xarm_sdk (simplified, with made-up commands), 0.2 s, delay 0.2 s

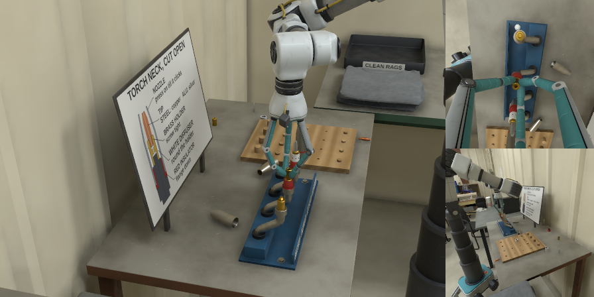R 431 -52 167, 1 0 -100, 58 -82 1, 6, tips 0 -16 198, 4 1 198, -5 5 197. Base. Camera 831 1052 869, -20 -86 -48, -97 24 -2
arm.set_servo_cartesian([430.7, -51.9, 166.6, 179.7, -0.2, 35.3])
arm.set_gripper_position(27)
arm.move_thumb(0.0, -16.2, 197.5)
arm.move_index(4.1, 1.3, 198.1)
arm.move_middle(-4.7, 5.4, 196.8)
base.move(0.0, 0.0, 0.0)

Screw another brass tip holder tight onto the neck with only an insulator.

arm.set_servo_cartesian([428.0, -51.5, 166.4, 179.7, -0.1, 31.2])
arm.set_gripper_position(36)
arm.move_thumb(1.0, -6.9, 194.5)
arm.move_index(-12.2, -3.8, 191.0)
arm.move_middle(-1.0, -10.8, 191.6)
base.move(0.1, 0.1, 0.0)
